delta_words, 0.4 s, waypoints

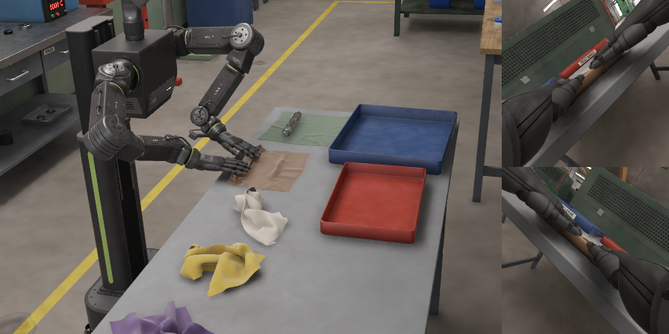R -132 959 1949, 35 93 12, 94 -35 -3, 25, tips 47 87 62, 23 121 80, 3 129 85, -15 122 81, -34 103 72. L -96 958 2053, 22 93 -30, -77 36 53, 25, tips 47 -87 63, 23 -120 82, 3 -129 86, -15 -122 82, -34 -105 70. Base. Camera 1757, -2 43 90, 100 5 0

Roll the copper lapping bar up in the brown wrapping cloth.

R right 5 down 2 near 2 tipaway 0 close 1t500500500i499498502m500500500r500498502l501500500 L right 5 down 4 near 2 tipaway 0 open 1t500500500i500500500m500500500r500500500l501503502 B500500500
